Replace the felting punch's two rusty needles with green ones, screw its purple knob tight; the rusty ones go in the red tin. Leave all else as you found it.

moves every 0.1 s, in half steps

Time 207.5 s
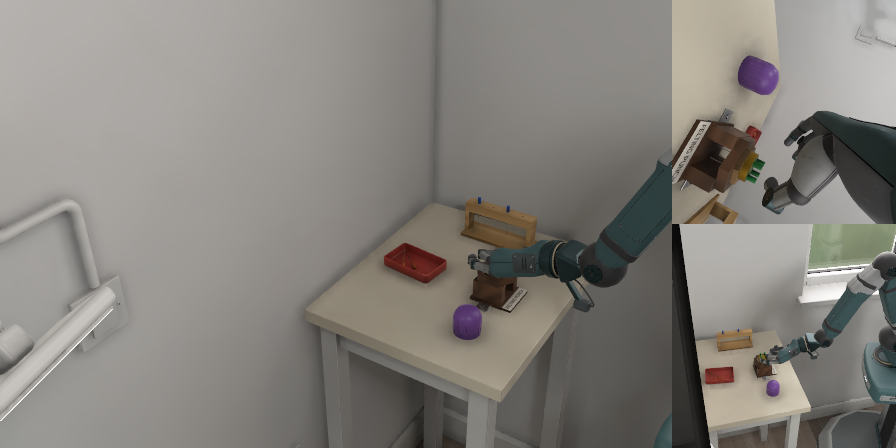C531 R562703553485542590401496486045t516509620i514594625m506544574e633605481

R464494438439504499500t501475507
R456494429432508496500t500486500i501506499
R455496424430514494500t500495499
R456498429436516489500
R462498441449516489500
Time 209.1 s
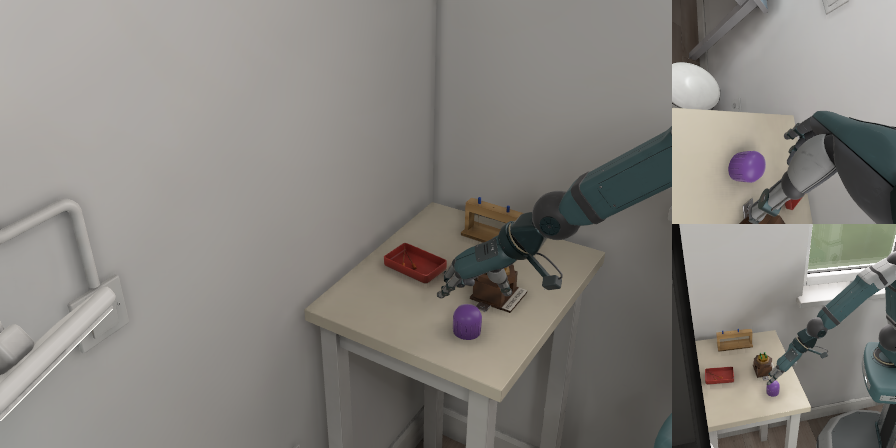C531 R549704529502591541400500505080t515488623i520603625m504562615e638603472

Rm500542510
Rm500520501
Rm500509500
R500502500t500505501i500493501m500493499
R498518499t500511501i500486501m500489499
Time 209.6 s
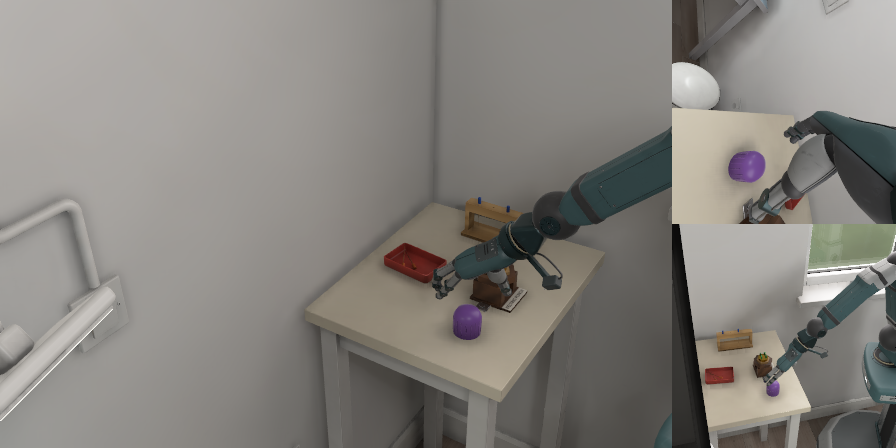C531 R549704529502591541400500505096t515489623i521604625m504604626e638603472

R496536501t500515501i500486501m500489500
R494544500500500500500t500509501i500495500m500499500
R496542501t500505500i500499500m500497500
R497540503t500504500i500496500m500495500
R498536506i500496500m500489500
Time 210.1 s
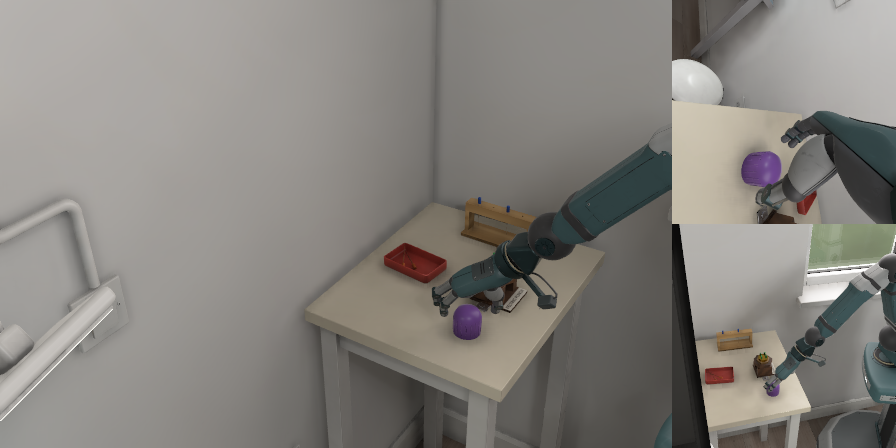C531 R548715529502591541400500505074t515503625i521591626m504593625e631605476

R499532508500502500500t500504500i500496500m500495500
R499528510t500504500i500496500m500495500
R499524510500502500500t500504500i500496500
R501522509500502500500t500504500i500498500
R502514507t500502500i500499500
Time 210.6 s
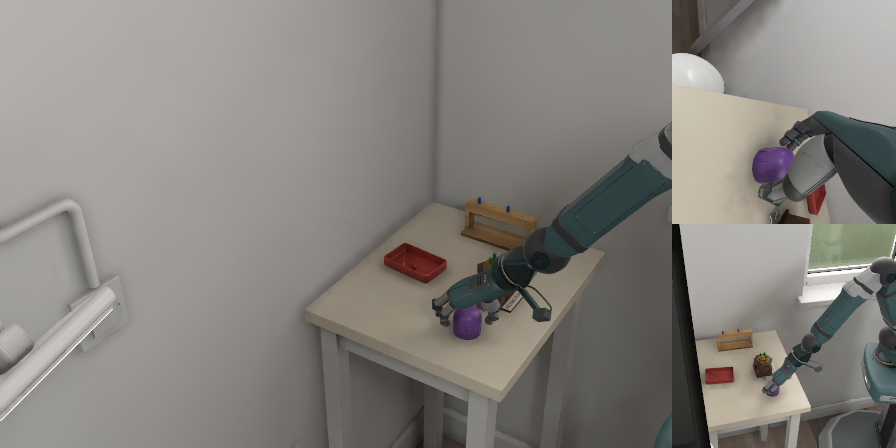C531 R548722531502591541400500506062t515508625i521585626m504585625e626607480

Rt500505500i500497500m500498500
Rt500499500i500501500m499500500
Rt500505500i500497500m500498500
Ri500496500m500495500
Ri500496500
Rt500504500i500495500m500495500
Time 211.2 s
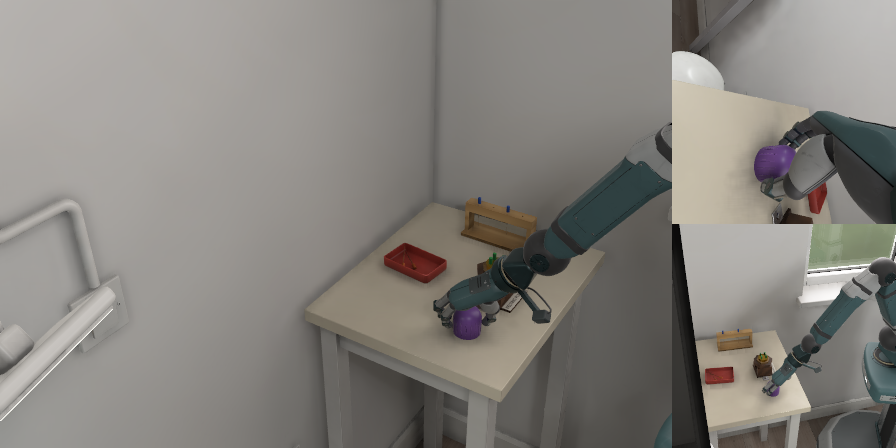C531 R548723532503591541400500506052t515514625i521581626m504581625e625608480

Rt500504500i500495500m500495500
Ri500495500m500495500
Rt500499500i500494500m500498500
Rt500504499i500497499
Rt500511498i500495499m500498499
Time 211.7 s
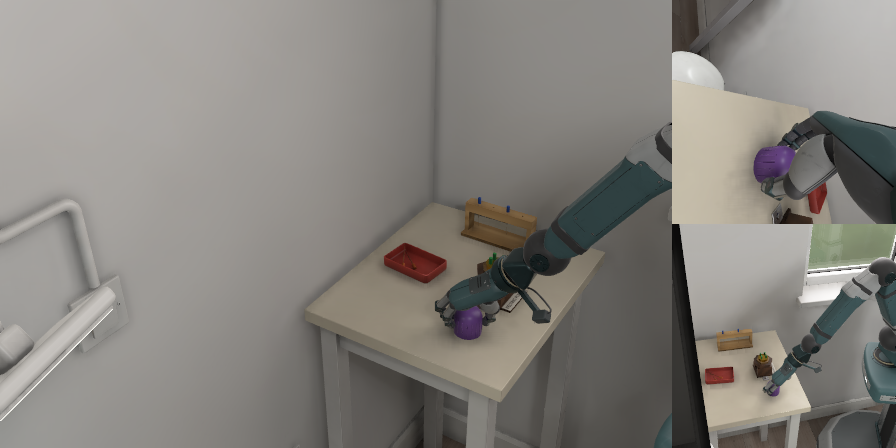C531 R548723532503591541400500506046t515515624i521575625m504577625e625608480

Rt501518497i500492498m500496499
Rm500495499
Rt501516498i500489499m500494499
Rm500493499
Ri499489498
Rt501516497
